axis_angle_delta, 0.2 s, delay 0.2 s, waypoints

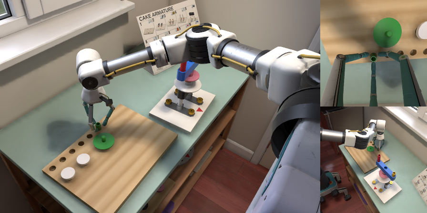R 659 -185 43, 0 0 -100, 54 84 -1, 33, tips 0 -23 199, 20 11 200, -20 11 199. Base. Camera 86 277 830, 39 -62 -69, -81 -58 7

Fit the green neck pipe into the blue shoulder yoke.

position: 0.0 -0.1 -0.1; rotation: 0.88 -0.48 0.00 0.5; gripper: 2.9; thumb: 0.0 0.3 0.0; index: -0.3 -0.1 0.0; middle: 0.2 -0.1 0.0
base: 0.0 0.0 0.0
